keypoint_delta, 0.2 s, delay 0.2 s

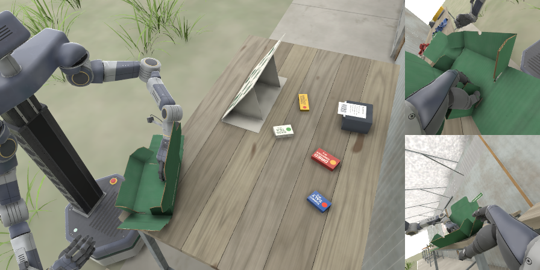R -533 1069 441, 46 0 89, 66 -67 -34, 92, tips 15 -6 125, 21 101 126, 4 100 125, -12 101 121, -27 99 105. L -237 1078 761, 9 100 2, 41 -5 91, 29, tips 26 -48 121, 21 -60 125, 4 -125 120, -14 -122 116, -28 -103 103. Base. Camera 1922, -7 76 64, 100 9 0

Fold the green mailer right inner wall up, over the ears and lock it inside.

R500500500498503501504498498t500500500i500500500m500500500r500500500l500501500 L495506483505492520517500547t496487494i500510497m500500500r500500500l500499499 B500500500
